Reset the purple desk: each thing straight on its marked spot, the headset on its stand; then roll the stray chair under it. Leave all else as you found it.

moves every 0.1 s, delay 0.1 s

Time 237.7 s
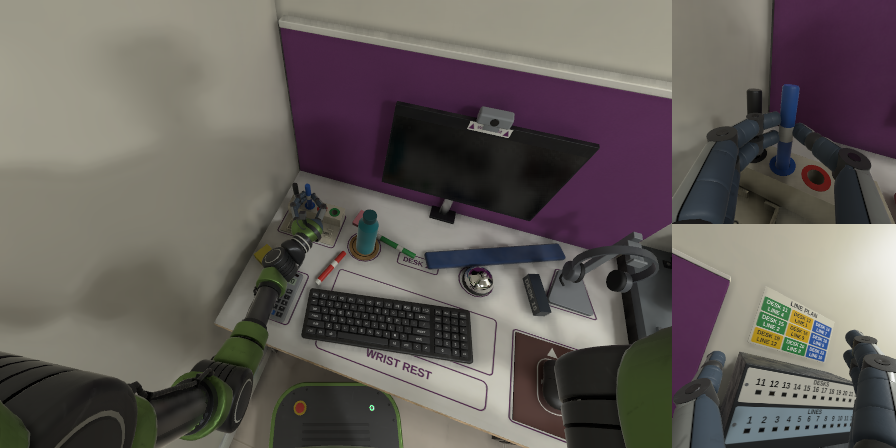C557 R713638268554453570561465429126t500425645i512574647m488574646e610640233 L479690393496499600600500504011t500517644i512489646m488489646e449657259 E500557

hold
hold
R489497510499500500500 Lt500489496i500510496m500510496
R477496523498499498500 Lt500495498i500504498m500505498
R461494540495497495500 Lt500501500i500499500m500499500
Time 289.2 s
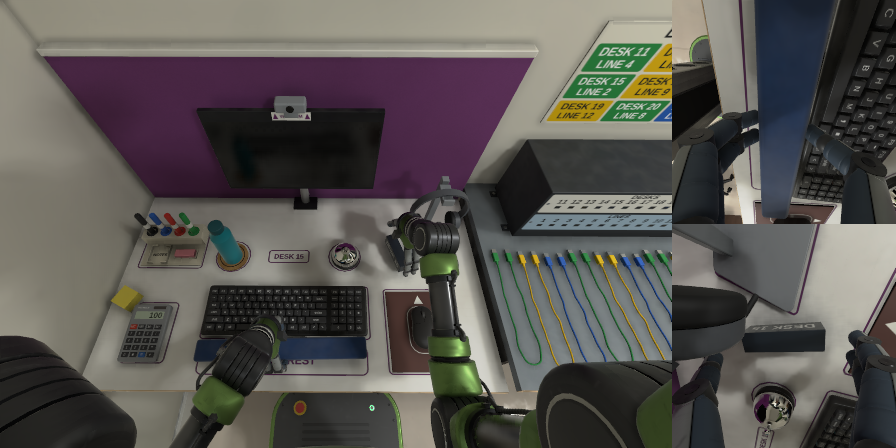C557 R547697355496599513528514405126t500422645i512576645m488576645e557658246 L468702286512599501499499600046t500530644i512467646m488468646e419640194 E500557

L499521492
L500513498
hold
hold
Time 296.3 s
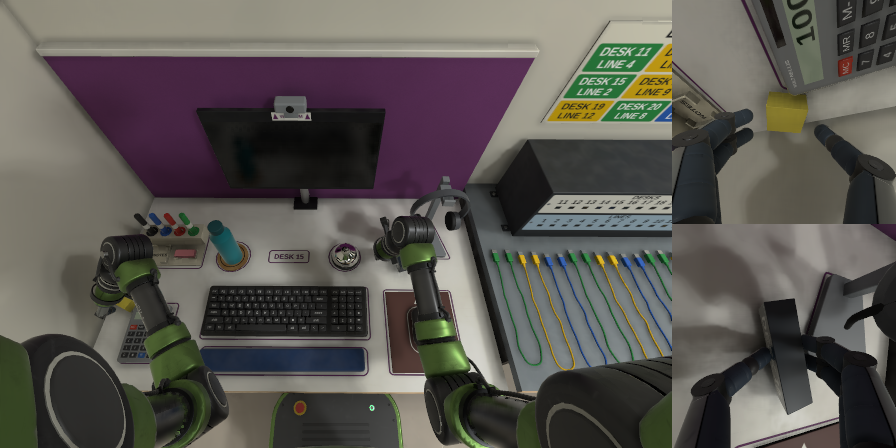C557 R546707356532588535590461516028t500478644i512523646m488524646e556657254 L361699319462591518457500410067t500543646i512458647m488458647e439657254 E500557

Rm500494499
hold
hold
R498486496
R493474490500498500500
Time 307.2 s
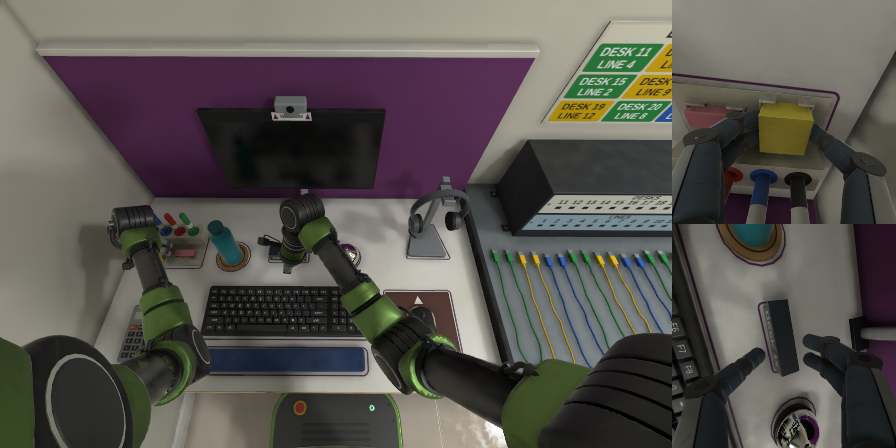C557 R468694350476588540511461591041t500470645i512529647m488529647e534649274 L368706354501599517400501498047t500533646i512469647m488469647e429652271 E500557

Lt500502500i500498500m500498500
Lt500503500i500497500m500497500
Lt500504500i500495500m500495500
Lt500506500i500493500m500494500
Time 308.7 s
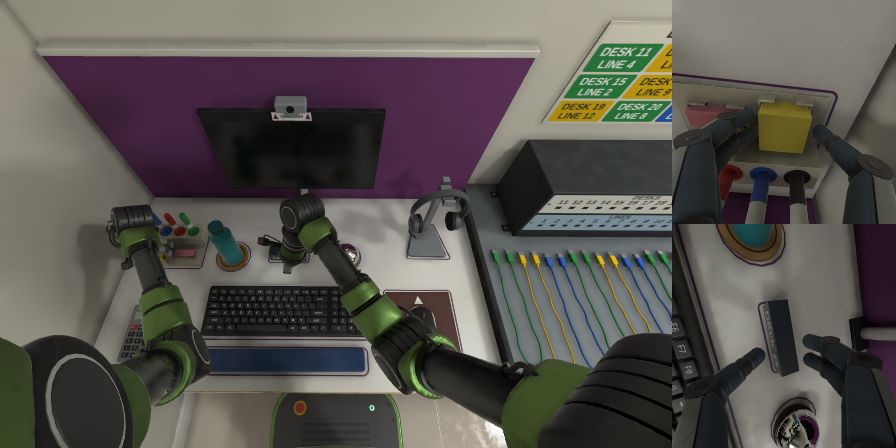C557 R468694350476588540511461591041t500470645i512529647m488529647e534649274 L367705354501599517400501498063t500541646i512461647m488461647e429652271 E500557

L501478496
L501484496
hold
hold
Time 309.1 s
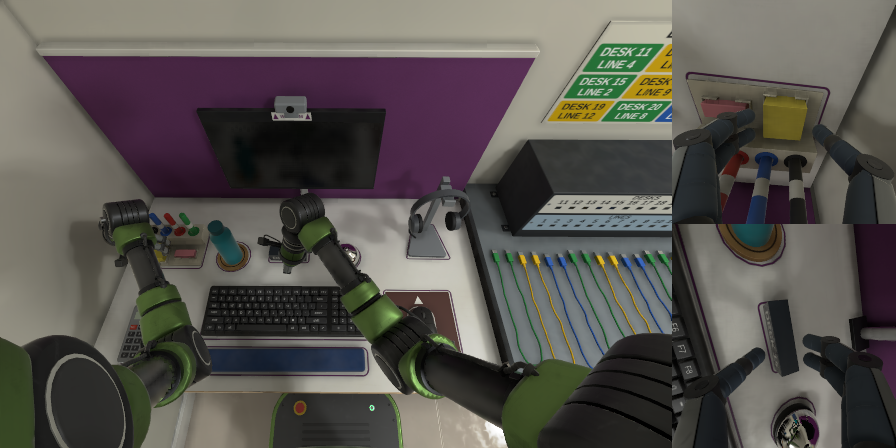C557 R468694350476588540511461591041t500470645i512529647m488529647e534649274 L367698353501598517400501498063t500541646i512461647m488461647e430652270 E500557

hold
R510490507502499501500t500495500i500505500m500505499 L509486499501500500500t500505500i500495500m500495500
R520479515506496501500t500487500i500513500m500513499 L519472499503501500500t500513500i500487500m500486500
R536465522515490501500t500479500i500521500m500521500 L532454500510503500500i500487500
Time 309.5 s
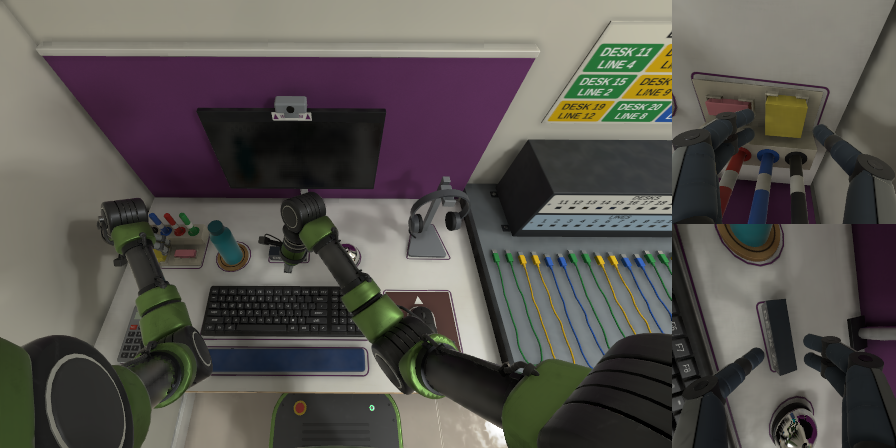C557 R470692351476588541510460591046t500468645i512531647m488531647e534649274 L369696353501598518400501498068t500543646i512458647m488458647e430652270 E500557

R549457523525483500500t500481500i500520500m500520500 L541444499517505499500t500508500
R560452517534477497500m500513500 L548437499523507498500
R565451509541473492500 L551436499527509497500
R568452499545472486500t500498500 L554438501529510495500
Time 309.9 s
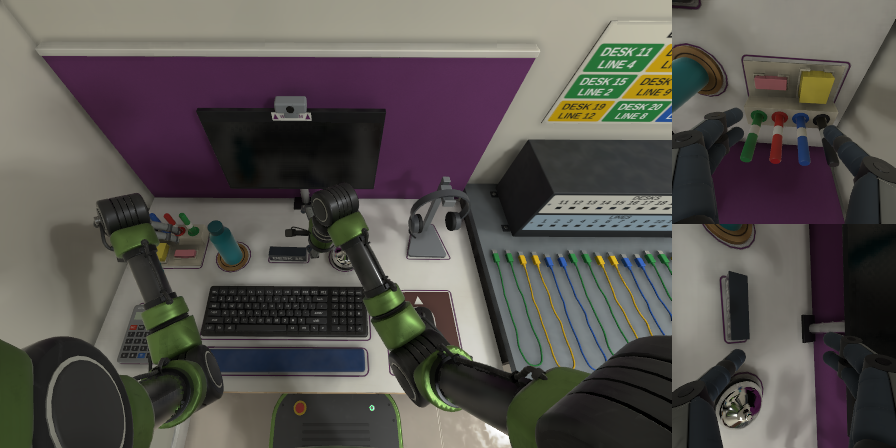C557 R488675359464569562489430571088t500447645i512552647m488552647e545654265 L385674354504591541400502506089t500553646i512447647m488447647e437656259 E500557

R569454492547473480500 L556442502531511493500
R569455487547475475500 L560447505533512491500
R569455487547477471500 L563452506535513489500
R568454489546479468500 L567457508536514487500
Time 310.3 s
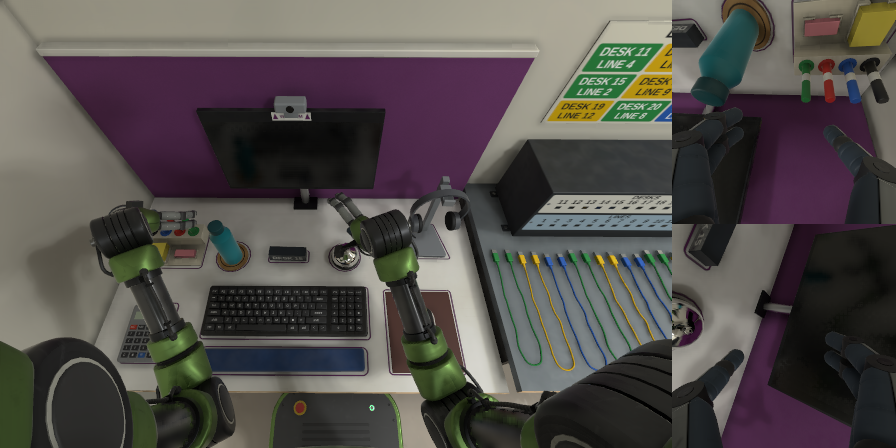C557 R509661358455543578458413524090t500446646i512553647m488553647e554658249 L402657356516573567402504519089t500553646i512447647m488447647e443658250 E500557

R568452492544482466500 L570462509537515485500
R566450498541485464500 L572466511537515483500
R565448504538488463500 L571467512535515482500
R562447511534492463500 L566462511526512485500
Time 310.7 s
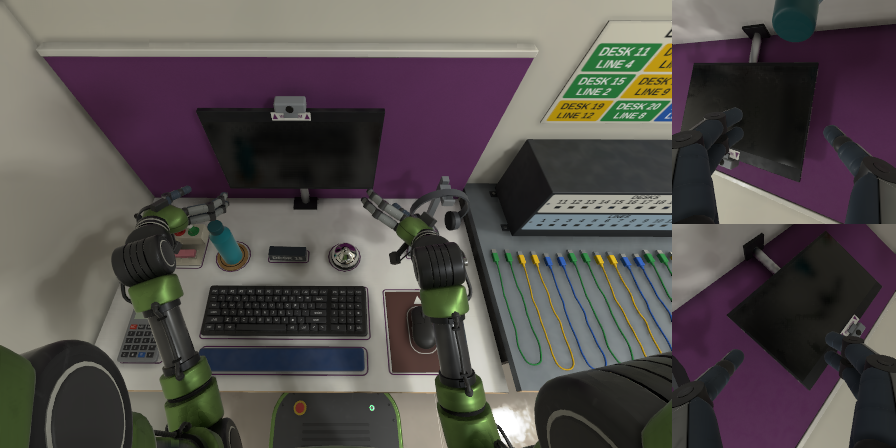C557 R534642357448518584425444466090t500446646i512553647m488553647e559656226 L430641361542529586409509541089t500553646i512447647m488447647e450657232 E500557

R558448516529495465500 L558457509516508490500
R548454517522497472500 L542455504508504495500
R537465515514499481500 L525461501
R522479509507500490500 L510474498
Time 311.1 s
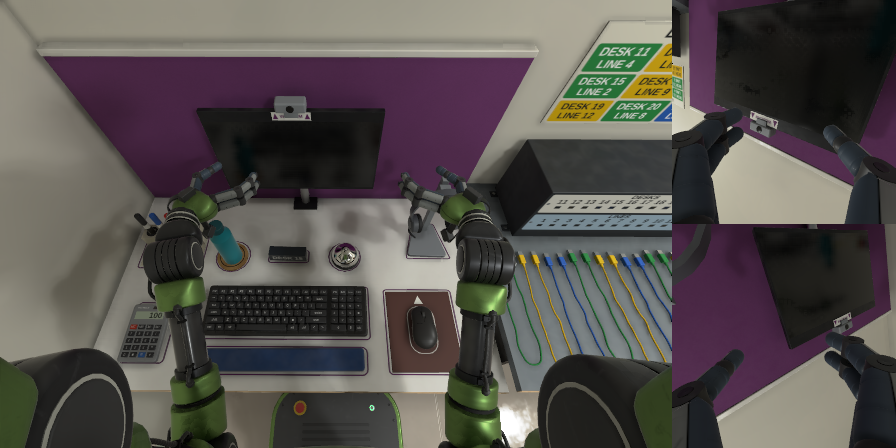C557 R552626362449512585414485450090t500446646i512553647m488553647e555657231 L446626363549512586413510548089t500553646i512447647m488447647e448657231 E500557

L503487498
L500496498
R500499499501500500500
R499499499
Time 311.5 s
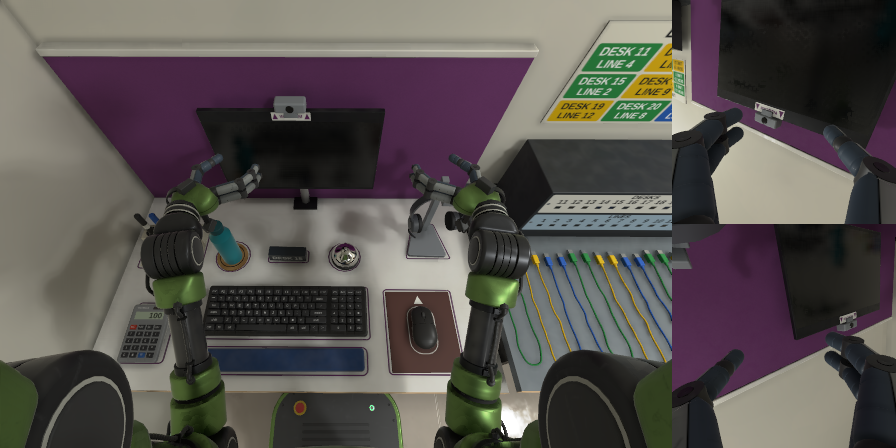C557 R554623363449512585414490450090t500446646i512553647m488553647e555657233 L447623363550512586413510549089t500553646i512447647m488447647e448657233 E500557

hold
hold
hold
L490507492t500510500i500491500m500491500
L479516485500500501500t500518500i500486500m500486500
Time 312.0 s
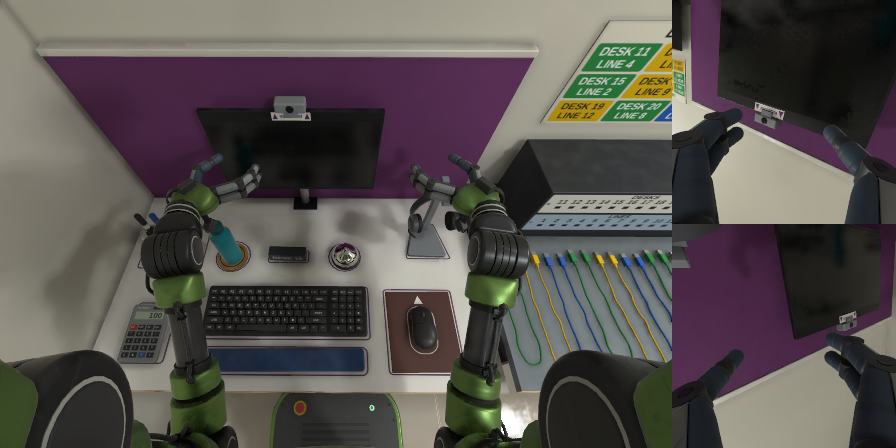C557 R554623363449512585414490450090t500446646i512553647m488553647e555657233 L447623363550512586413510549090t500554646i512447647m488447647e448657232 E500557

L464528475496498503500t500514500i500486500m500484500
L455535468491496506500t500510499i500489499
L450541463485494509500
L448543462481493511500
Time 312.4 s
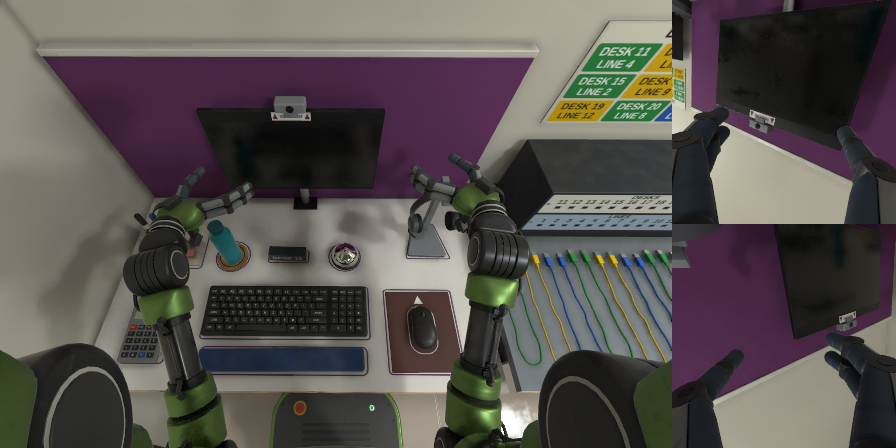C557 R554623363449512585414490450090t500446646i512553647m488553647e555657233 L435633355547519586412509546124t500571646i512430647m488430647e454656225 E500557

L449545462477491512500
L450547462473490513500
L453549461469489514500
L454550461466489514500
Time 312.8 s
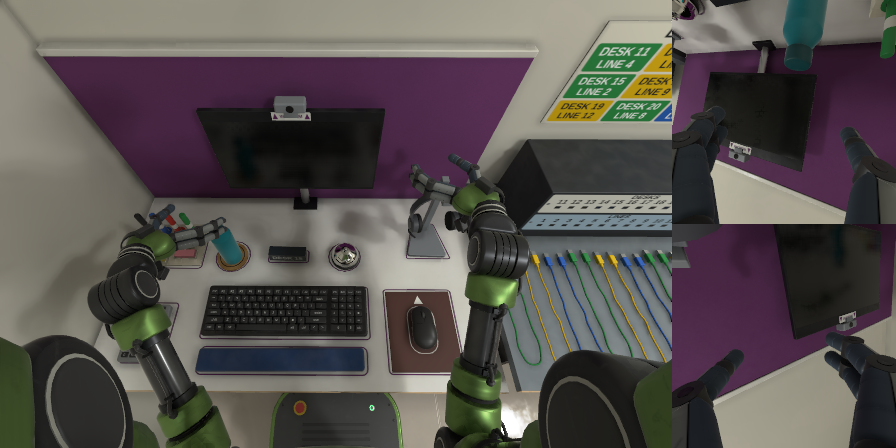C557 R554623364449512585414490450090t500446646i512553647m488553647e555657233 L417650342533548581406507534126t500573645i512429647m488429647e458655225 E500557

L456551461463488514500
L457551461460488513500
L458551460457487512500
L459549458456487511500
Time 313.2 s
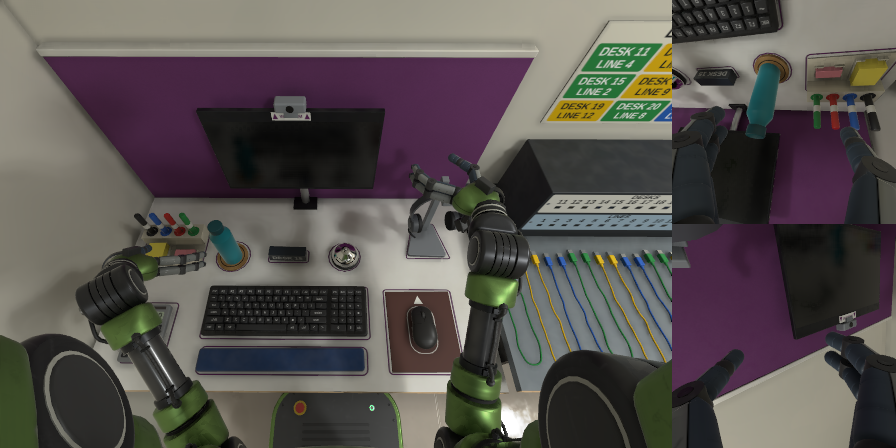C557 R554623364449512585414490450090t500446646i512553647m488553647e555657233 L403666330516579560402505521126t500573645i512429647m488429647e457656228 E500557

L459546455457487509500
L458543452461488507500
L459539452472491504500
L462537454483495502500
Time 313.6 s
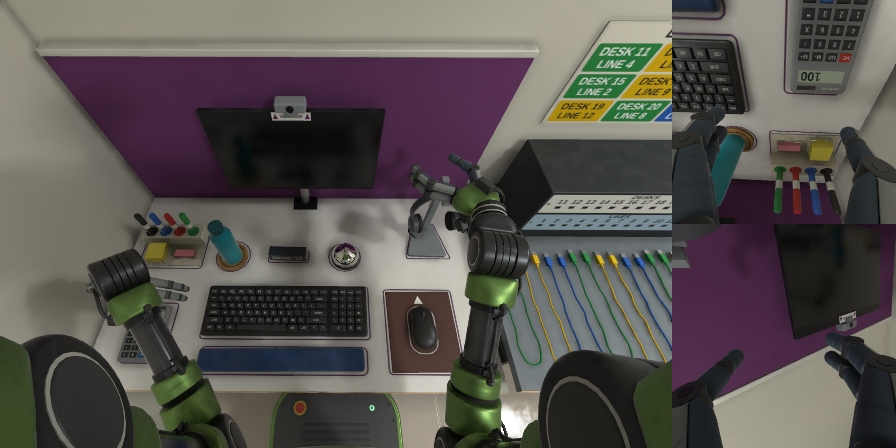C557 R554623364449512585414490450090t500446646i512553647m488553647e555657233 L387685311501599511400500503126t500573645i512429647m488429647e450658237 E500557

R501499498 L471534463492498501500
L481532475
L491527487
L497522494
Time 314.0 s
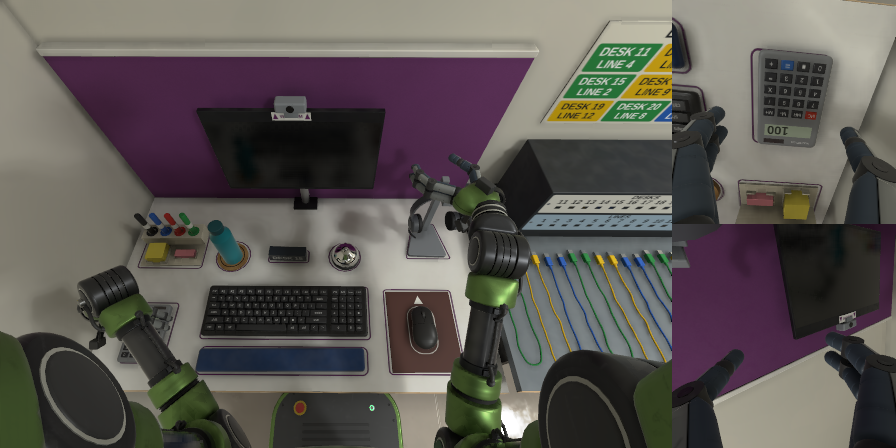C557 R554623363449512585414490450090t500446646i512553647m488553647e555657233 L378696300500600501400500501126t500573645i512429647m488429647e452658237 E500557

L499513498
hold
hold
L500499500500500500500
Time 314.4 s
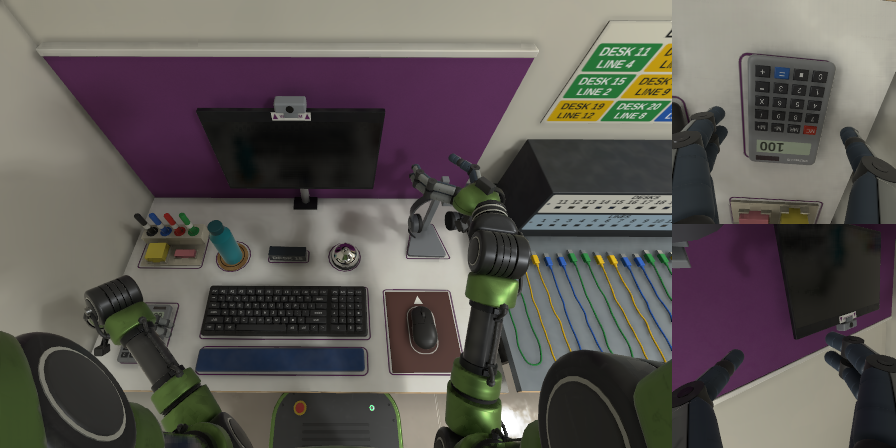C557 R554623364449512585414490450090t500446646i512553647m488553647e555657233 L377702298500600500400500501126t500573645i512429647m488429647e453657236 E500557

hold
hold
L500508499t500495500i500504500m500504500
L500517499i500505500
L500522499t500495500i500505500m500504500
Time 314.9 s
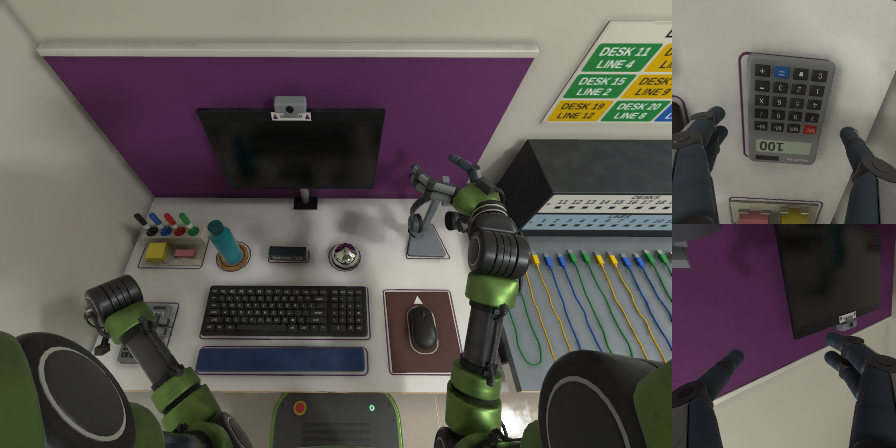C557 R554623364449512585414490450090t500446646i512553647m488553647e555657233 L377703298500600500400500501122t500570646i512431647m488432647e453657236 E500557

L500520499t500495500i500505500m500504500
L500512499t500495500i500505500m500504500
Lt500495500i500505500m500504500
L500501499t500495500i500505500m500503500
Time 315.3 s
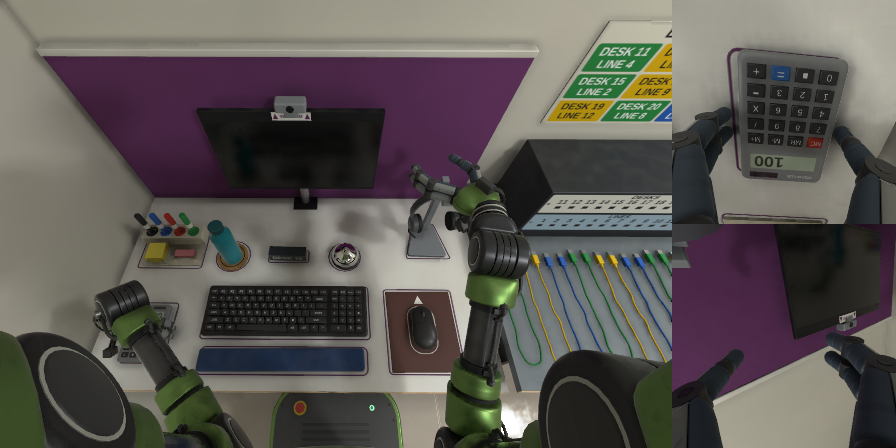C557 R554623363449512585414490450090t500446646i512553647m488553647e555657233 L377710298500600500400500501109t500563646i512438647m488436647e453657235 E500557

Lt500495500i500505500m500504500
Lt500501500i500505500m500504500
Lt500502500i500505500m500504500
Li500505500m500505500
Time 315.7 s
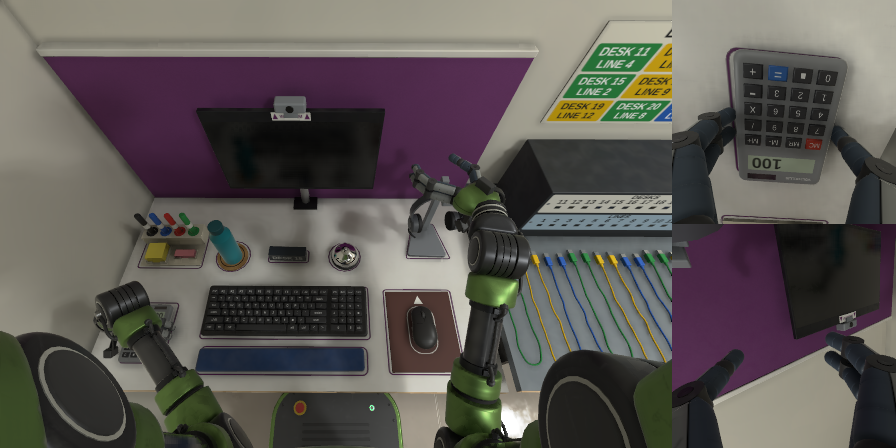C557 R554623364449512585414490450090t500446646i512553647m488553647e555657233 L377710298500600500400500501103t500561646i512442646m488440647e453657235 E500557

Li500506500m500505500
Li500506500m500505500
Li500506500m500505500
Li500501500m500506500
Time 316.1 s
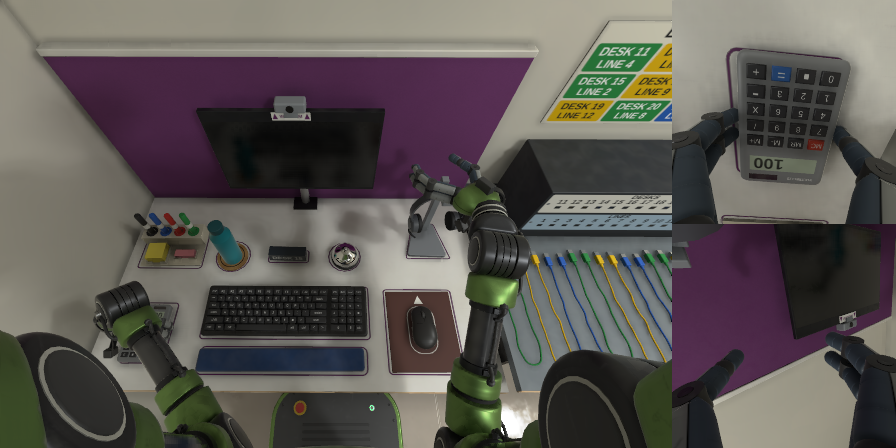C557 R554623364449512585414490450090t500446646i512553647m488553647e555657233 L377710298500600500400500501100t500562646i512447646m488444646e453657235 E500557

hold
Lm500506501
Lm500507501
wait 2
Lt500491501i500508501m500507501
Lt500482502i500515501m500513501
Lt500474501i500520500m500520500
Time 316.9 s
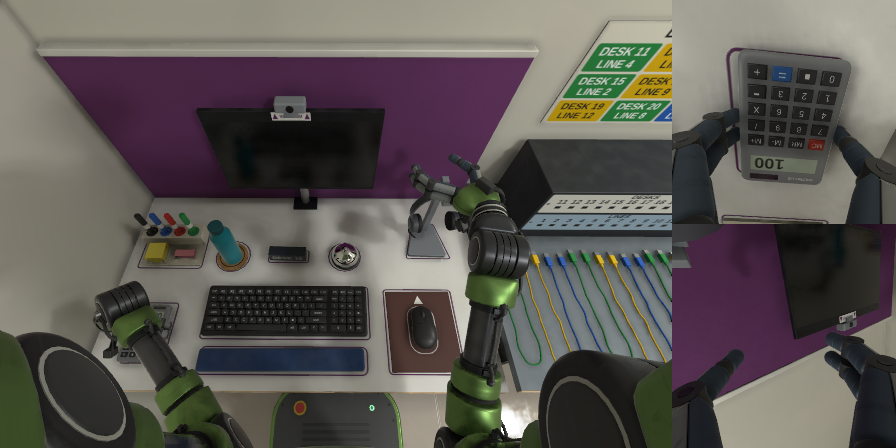C557 R554623364449512585414490450090t500446646i512553647m488553647e555657233 L377710298500600500400500501096t500560646i512447646m488447646e453657235 E500557

Lt500476501i500520500
Li500521499m500521499
Lm500522499
hold
L500499499
L504494501
L508489503
L508494503
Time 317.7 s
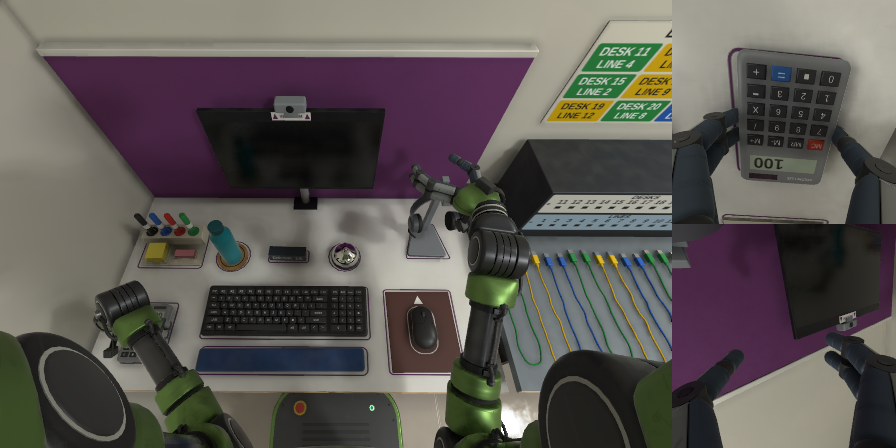C557 R554623363449512585414490450090t500446646i512553647m488553647e555657233 L377709299500600500400500501094t500559646i512448646m488448646e453657235 E500557

L505504501
L502508500500499500500
hold
hold
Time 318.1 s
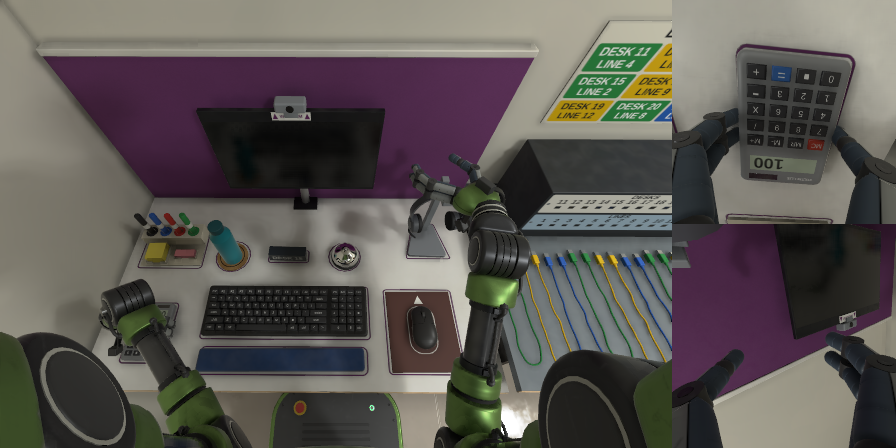C557 R554623364449512585414490450090t500446646i512553647m488553647e555657233 L379710299500600500400500500094t500559646i512448646m488448646e453657235 E500557

L500500499
hold
Lt500482501i500516500m500516500
L500499499t500494501i500505501m500505501
L500498499t500501500i500499500m500499500
L500497499t500502500i500498500m500498500
L501495499t500503500i500497500m500497500
L501486500t500503500i500496500m500496500
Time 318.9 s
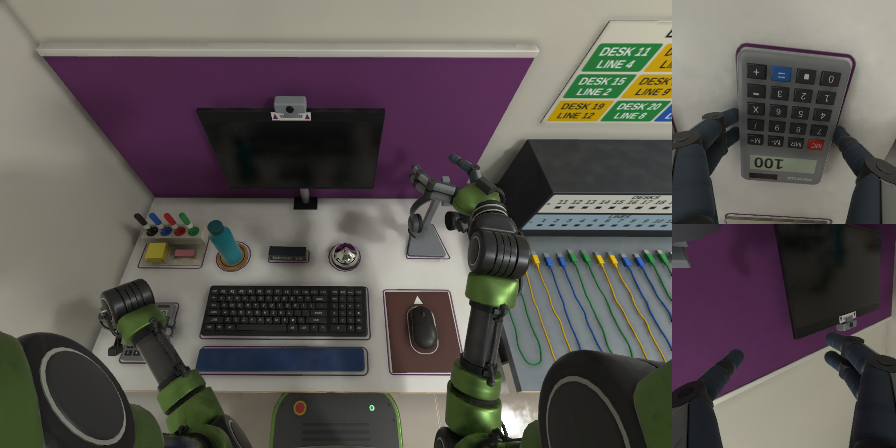C557 R554623363449512585414490450090t500446646i512553647m488553647e555657233 L379709299500600500400500500099t500562646i512446646m488445646e453657235 E500557

L503475502t500507500i500490500m500490500
L511459512501500500500t500504500i500492500m500492500
L523449523503501500500t500499500
L535444535508502500500t500498500
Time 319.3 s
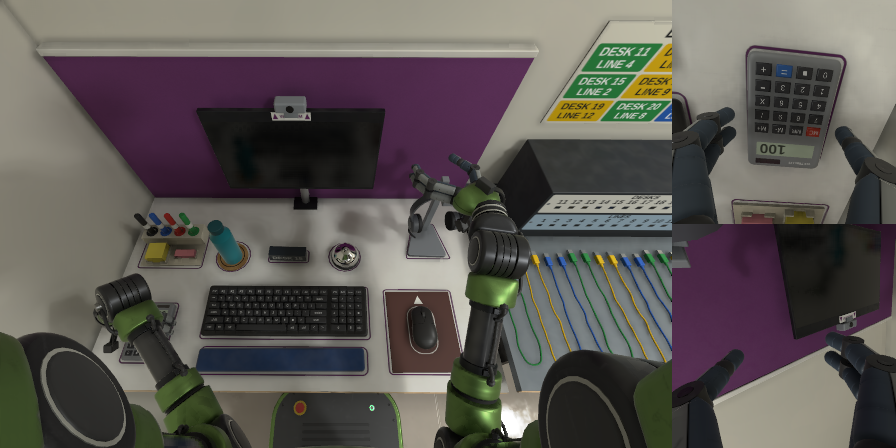C557 R554623364449512585414490450090t500446646i512553647m488553647e555657233 L380702301500600500400500500113t500567645i512438647m488437647e453657235 E500557

L543445541513504499500
L548448545518505498500
L550450546521507497500
L552452545526508495500
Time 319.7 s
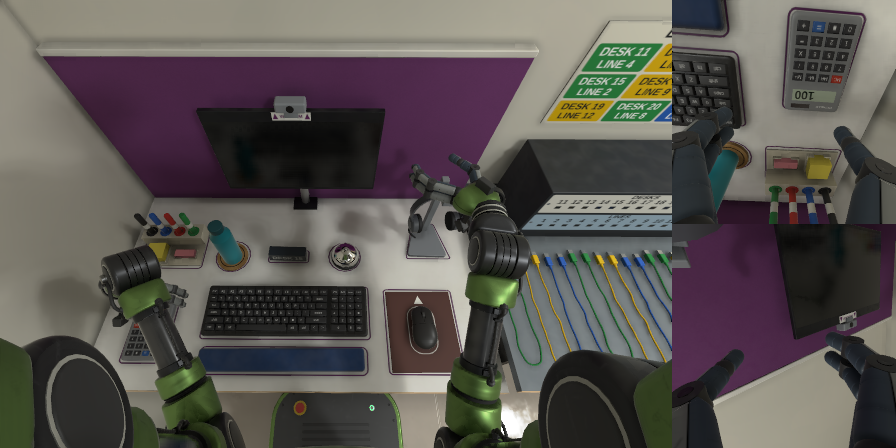C557 R554623363449512585414490450090t500446646i512553647m488553647e555657233 L393683314500599513400499503112t500565646i512436647m488436647e450658236 E500557

L553453543531509494500
L554453540538511491500
L554451538542513489500
L553449537543513486500
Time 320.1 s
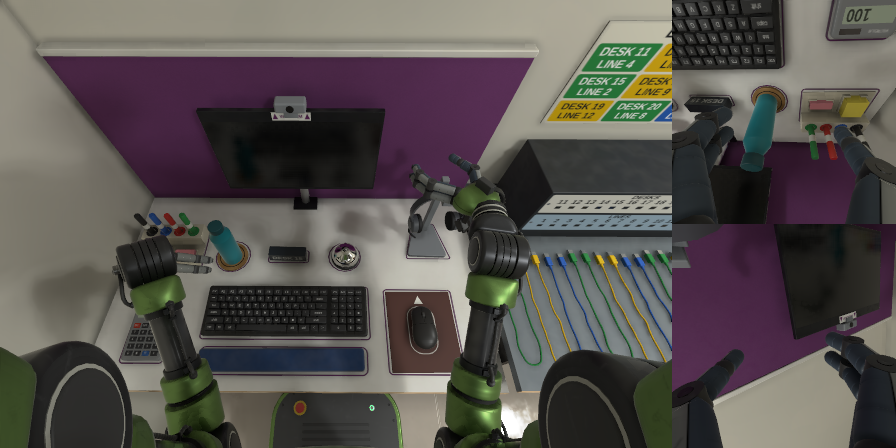C557 R554623363449512585414490450090t500446646i512553647m488553647e555657233 L414665332510586550401502516112t500565646i512436647m488436647e451657228 E500557

R501499497 L551446537541513485500
R501500498 L548444539536512485500
L545443540532511486500
L543442541528510486500
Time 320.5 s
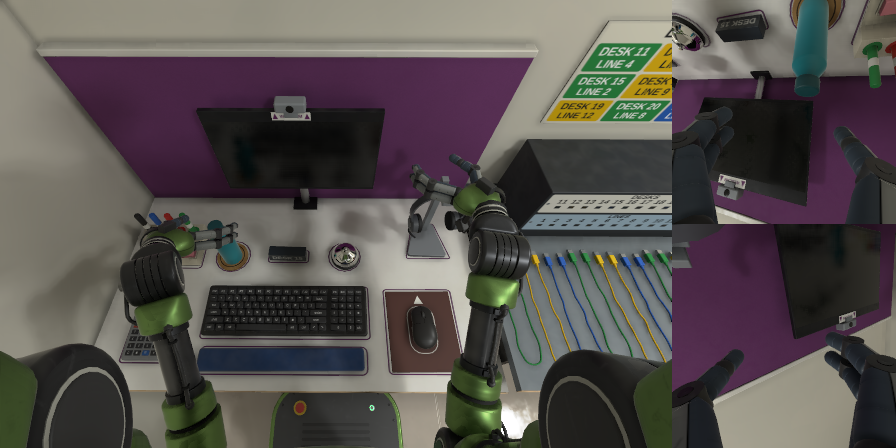C557 R555623363449512585414490450090t500446646i512553647m488553647e555657233 L429648345529556577405506531112t500565646i512436647m488436647e452656224 E500557

L540444540526509486500
L532453533523508487500
L523465524519507489500
L513480513513505493500
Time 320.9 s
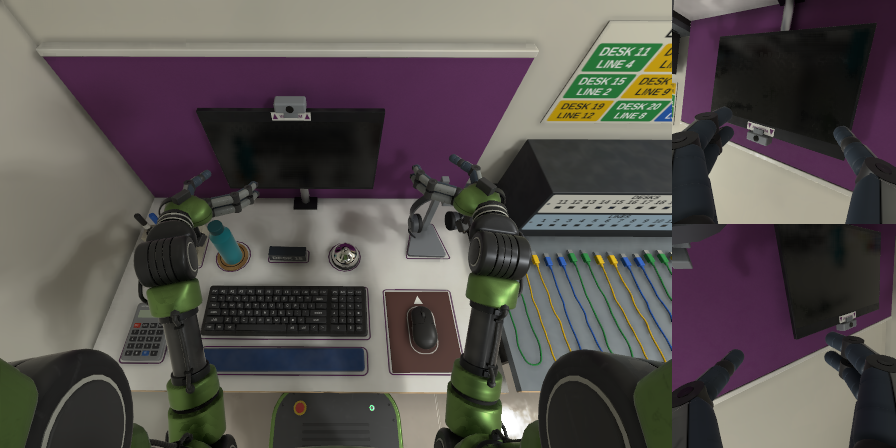C557 R555623363449512585414490450090t500446646i512553647m488553647e555657233 L445627360546522586411510545112t500565646i512436647m488436647e448657232 E500557

hold
hold
L500499499
hold
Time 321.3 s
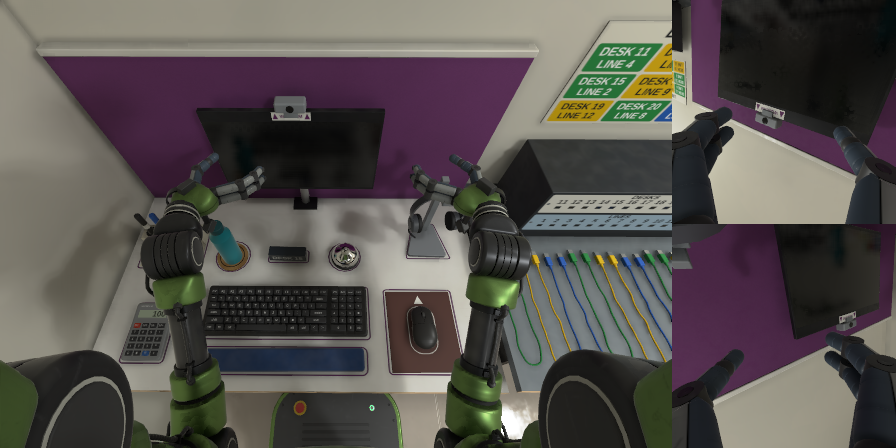C557 R555623363449512585414490450090t500446646i512553647m488553647e555657233 L447623363549512586413510549112t500565646i512436647m488436647e448657232 E500557

hold
B499499497
B497498492
B494496485
B492495478
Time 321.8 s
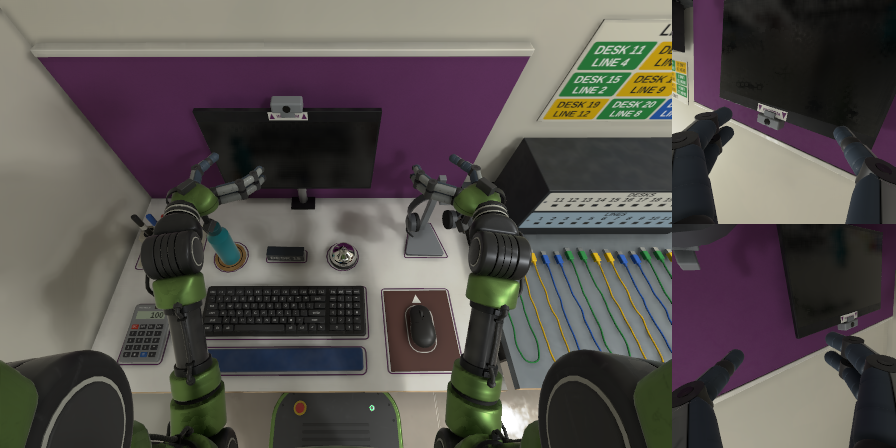C557 R555623363449512585414490450090t500446646i512553647m488553647e555657233 L447623362549512586413510549112t500565646i512436647m488436647e448657232 E500557

B490494472
B488492467
B485491461
B483490455
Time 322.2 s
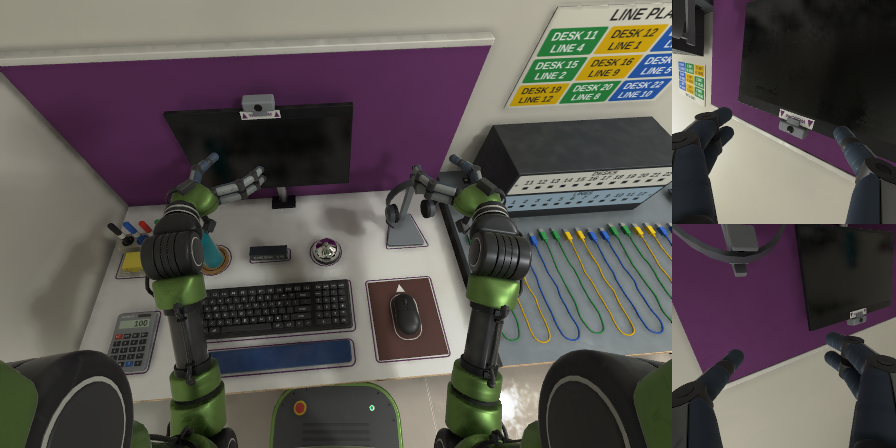C557 R555623363449512585414490450090t500446646i512553647m488553647e555657232 L447623362549512586413510549112t500565646i512436647m488436647e448657232 E500557

B481489449
B479487444
B477486439
B475486435
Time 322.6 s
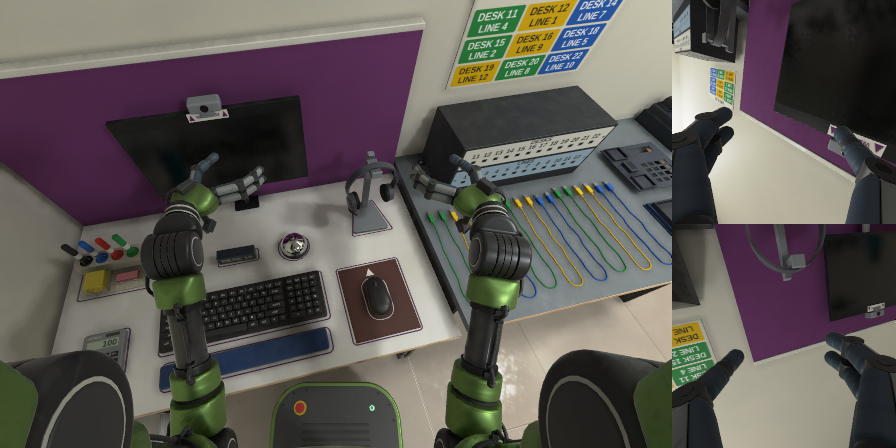C557 R555623363449512585414490450090t500446646i512553647m488553647e555657232 L447623362549512586413510549112t500565646i512436647m488436647e448657232 E500557

B474485430
B472484426
B471483423
B470483420
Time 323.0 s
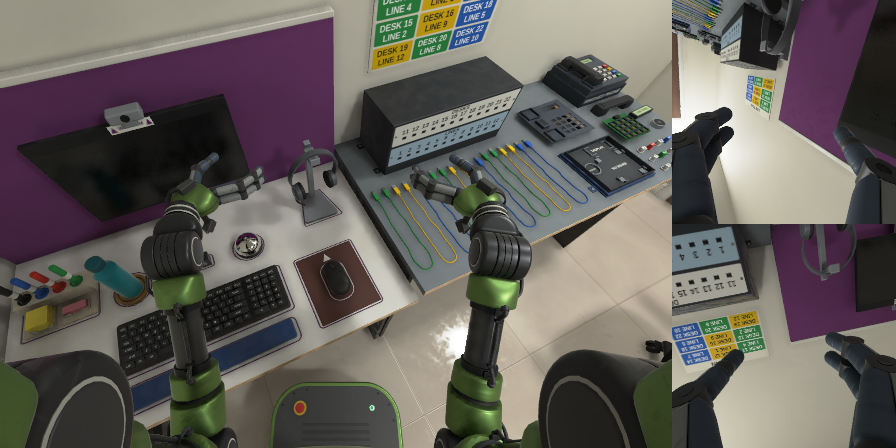C557 R555623363449512585414490450090t500446646i512553647m488553647e554657235 L447623362549512586413510548112t500565646i512436647m488436647e447657232 E500557

B469483417
B467482415
B467482413
B466481412
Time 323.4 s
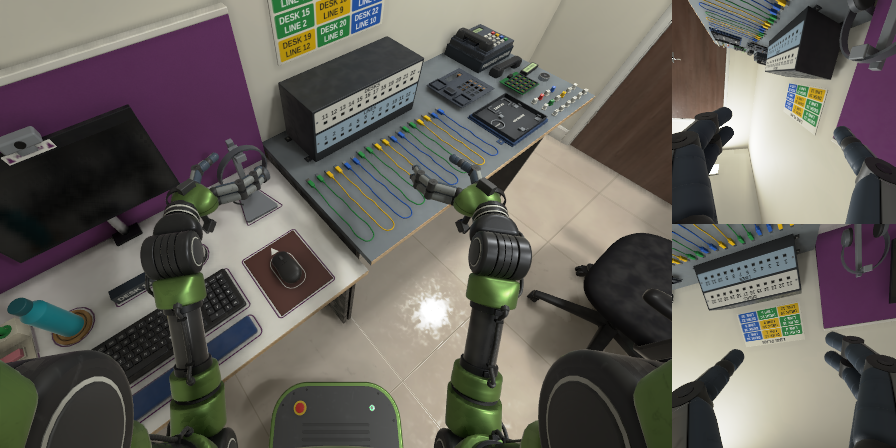C557 R555623363449512585414490450090t500446646i512553647m488553647e555657232 L447623362549512586413510548112t500565646i512436647m488436647e448657232 E500557

B466481411
B466481411
B466482410
B466482410
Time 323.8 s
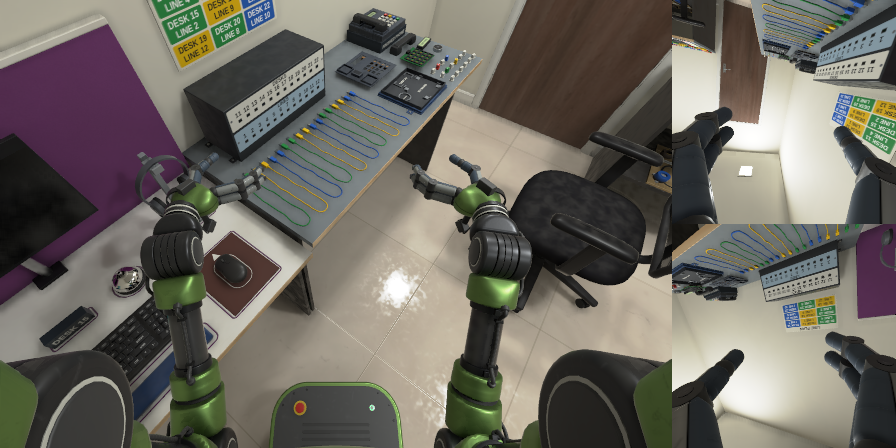C557 R554623363449512585414490450090t500446646i512553647m488553647e554657232 L447623363549512586413509548112t500565646i512436647m488436647e448657232 E500557

B466481411
B467481413
B468482415
B469483418
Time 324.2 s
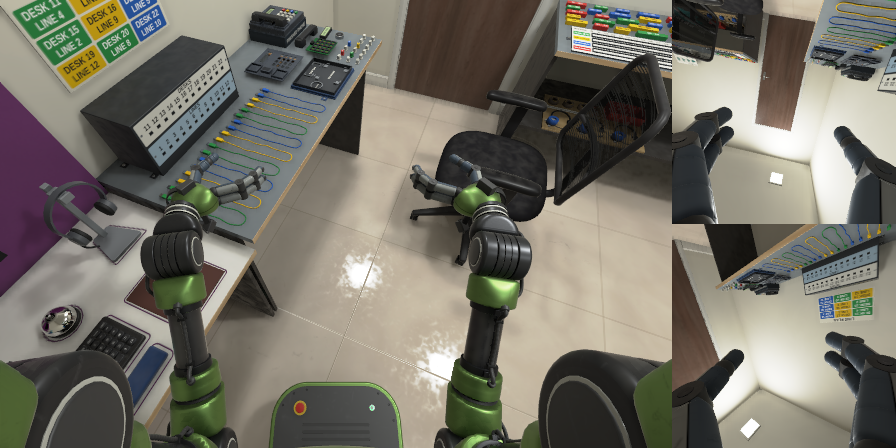C557 R554623363449512585414490450090t500446646i512553647m488553647e554657233 L447623363549512586413509548112t500565646i512436647m488436647e448657232 E500557

B470483420
B471483423
B472484426
B473485430
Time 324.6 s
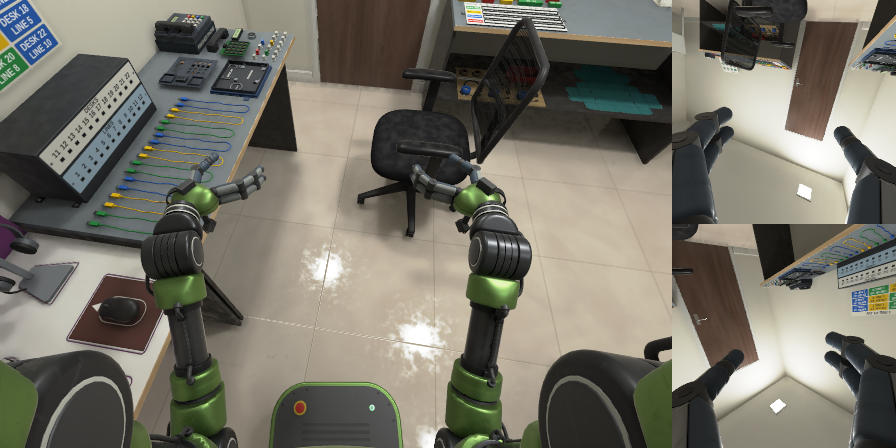C557 R555623363449512585414490450090t500446646i512553647m488553647e553657235 L447623363549512586413510548112t500565646i512436647m488436647e447657232 E500557

B475486435
B477487440
B479488444
B481489449
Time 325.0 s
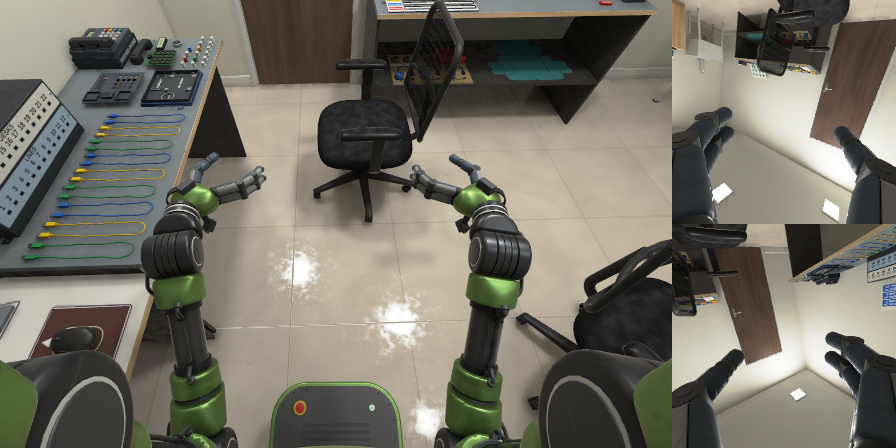C557 R555623363449512585414490450090t500446646i512553647m488553647e554657235 L447623363549512586413509548112t500565646i512436647m488436647e447657233 E500557

B484489454
B486491460
B488492466
B489494473
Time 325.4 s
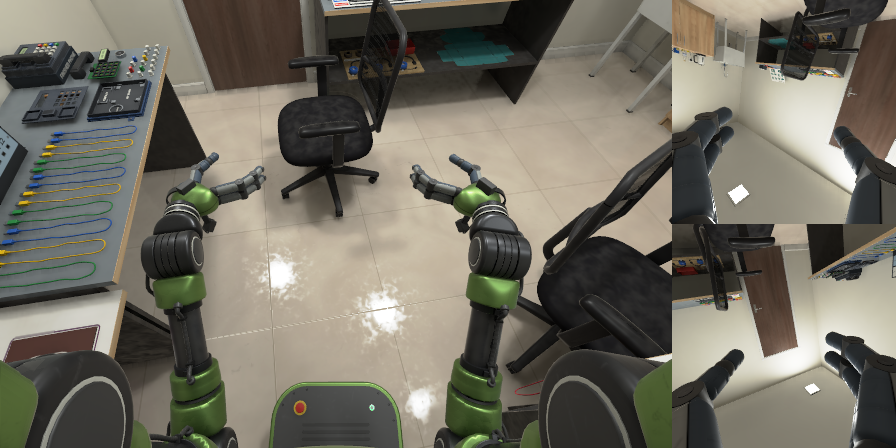C557 R554623363449512585414490450090t500446646i512553647m488553647e554657233 L447623363549512586413509548112t500565646i512436647m488436647e448657233 E500557

B492495479
B494496485
B497498491
hold
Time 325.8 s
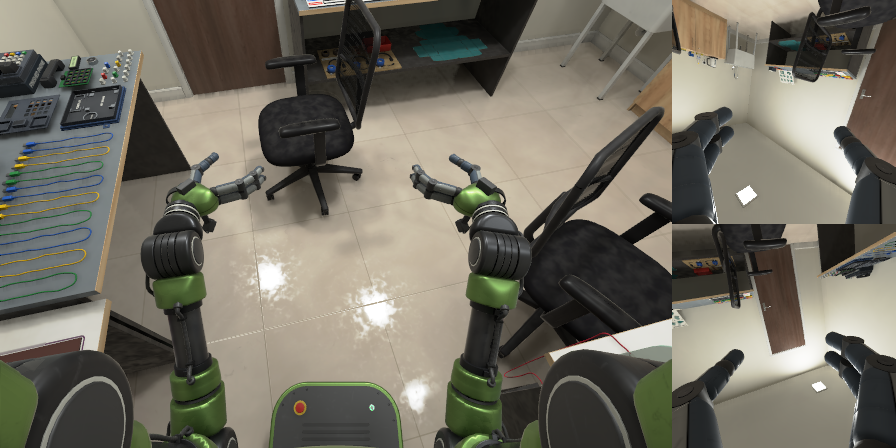C557 R555623363449512585414490450090t500446646i512553647m488553647e555657234 L447623363549512586413509548112t500565646i512436647m488436647e448657233 E500557

hold
hold
hold
hold
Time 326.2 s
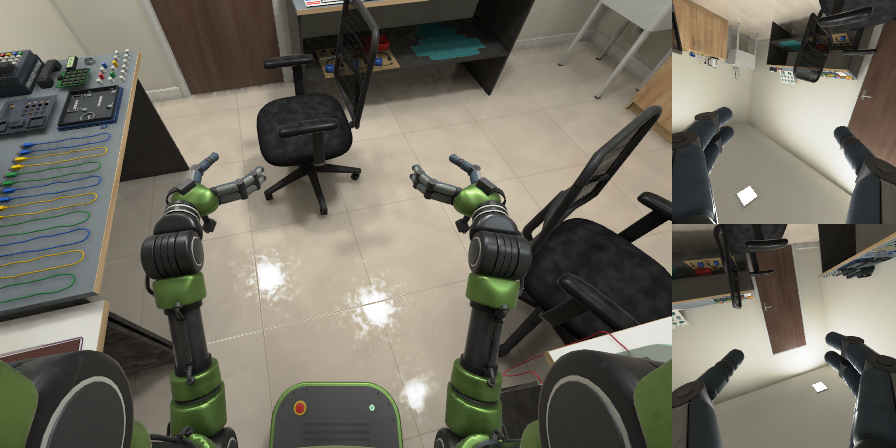C557 R555623363449512585414490450090t500446646i512553647m488553647e555657233 L447623363549512586413510548112t500565646i512436647m488436647e448657232 E500557

hold
B501500500
B503499499
B507498499
